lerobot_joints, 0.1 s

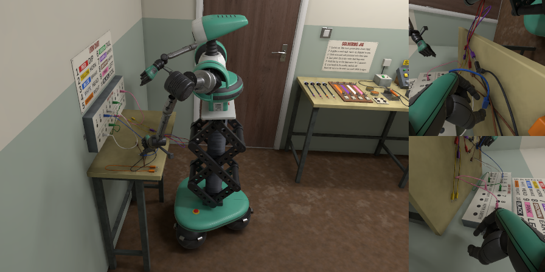R joints 32 94 -45 118 131 -21 -117, 480 -296 979, 75 0 -66, 0 100 0, 10, tips 15 29 124, 15 64 125, 7 44 74, -10 41 66, -22 39 59. L joints -40 121 -17 117 -123 -33 133, 363 293 834, 67 -12 -73, 17 99 0, 11, tips 15 -29 124, 15 -65 125, 7 -44 74, -10 -40 66, -21 -39 60. Torso joints 291. Base. Camera 35 1625 1768, 1 -85 -52, -100 -3 4
{"right_j1.pos": 31.5, "right_j2.pos": 94.2, "right_j3.pos": -45.4, "right_j4.pos": 118.4, "right_j5.pos": 131.2, "right_j6.pos": -21.4, "right_j7.pos": -116.6, "right_grip.pos": 11, "right_thumb_x.pos": 15.1, "right_thumb_y.pos": 28.8, "right_thumb_z.pos": 124.5, "right_index_x.pos": 15.4, "right_index_y.pos": 63.9, "right_index_z.pos": 125.3, "right_middle_x.pos": 6.6, "right_middle_y.pos": 43.8, "right_middle_z.pos": 73.9, "right_ring_x.pos": -10.2, "right_ring_y.pos": 40.5, "right_ring_z.pos": 65.7, "right_little_x.pos": -21.8, "right_little_y.pos": 39.1, "right_little_z.pos": 59.4, "left_j1.pos": -40.3, "left_j2.pos": 120.6, "left_j3.pos": -17.1, "left_j4.pos": 117.1, "left_j5.pos": -122.9, "left_j6.pos": -33.0, "left_j7.pos": 133.1, "left_grip.pos": 11, "left_thumb_x.pos": 14.8, "left_thumb_y.pos": -28.5, "left_thumb_z.pos": 124.1, "left_index_x.pos": 15.2, "left_index_y.pos": -64.6, "left_index_z.pos": 125.1, "left_middle_x.pos": 6.7, "left_middle_y.pos": -43.8, "left_middle_z.pos": 74.4, "left_ring_x.pos": -9.8, "left_ring_y.pos": -40.0, "left_ring_z.pos": 66.5, "left_little_x.pos": -21.5, "left_little_y.pos": -38.8, "left_little_z.pos": 59.7, "t1.pos": 290.8, "forward.pos": 0.0, "left.pos": 0.0, "turn_left.pos": 0.0}

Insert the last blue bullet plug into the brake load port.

{"right_j1.pos": 31.5, "right_j2.pos": 94.1, "right_j3.pos": -45.3, "right_j4.pos": 118.2, "right_j5.pos": 131.2, "right_j6.pos": -21.5, "right_j7.pos": -116.7, "right_grip.pos": 11, "right_thumb_x.pos": 15.4, "right_thumb_y.pos": 28.9, "right_thumb_z.pos": 124.3, "right_index_x.pos": 15.3, "right_index_y.pos": 64.4, "right_index_z.pos": 125.4, "right_middle_x.pos": 5.7, "right_middle_y.pos": 43.7, "right_middle_z.pos": 74.1, "right_ring_x.pos": -10.3, "right_ring_y.pos": 40.5, "right_ring_z.pos": 65.0, "right_little_x.pos": -21.5, "right_little_y.pos": 39.1, "right_little_z.pos": 59.5, "left_j1.pos": -42.7, "left_j2.pos": 117.9, "left_j3.pos": -14.8, "left_j4.pos": 116.6, "left_j5.pos": -121.9, "left_j6.pos": -31.0, "left_j7.pos": 131.3, "left_grip.pos": 11, "left_thumb_x.pos": 14.0, "left_thumb_y.pos": -27.9, "left_thumb_z.pos": 124.1, "left_index_x.pos": 14.9, "left_index_y.pos": -65.2, "left_index_z.pos": 125.0, "left_middle_x.pos": 6.6, "left_middle_y.pos": -43.9, "left_middle_z.pos": 74.6, "left_ring_x.pos": -9.8, "left_ring_y.pos": -40.7, "left_ring_z.pos": 66.4, "left_little_x.pos": -21.0, "left_little_y.pos": -39.0, "left_little_z.pos": 59.2, "t1.pos": 290.8, "forward.pos": 0.0, "left.pos": 0.1, "turn_left.pos": 0.0}
